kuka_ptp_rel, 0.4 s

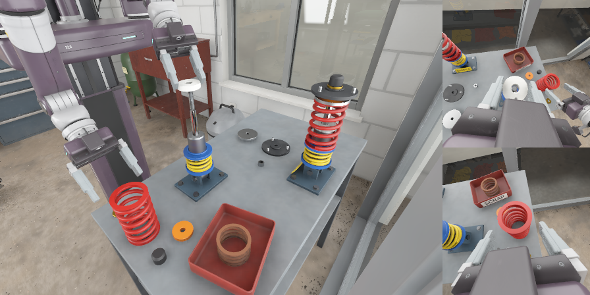R joints -1 37 73 85 0 -60 0, 411 -180 141, 70 2 -71, 3 -100 0, 94. L joints -22 5 55 109 0 -34 0, 442 38 323, 66 -26 -71, -37 -93 0, 54. Torso joints 829. Base. Camera 838 -279 479, -57 59 -57, 74 67 -4

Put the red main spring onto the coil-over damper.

R: PTP_REL {A1 -0.10, A2 6.09, A3 -4.22, A4 -7.35, A5 0.07, A6 5.41, A7 0.06}
L: PTP_REL {A1 0.03, A2 8.03, A3 4.28, A4 -5.90, A5 -0.04, A6 -6.48, A7 0.01}
L: GRIP(43.8)
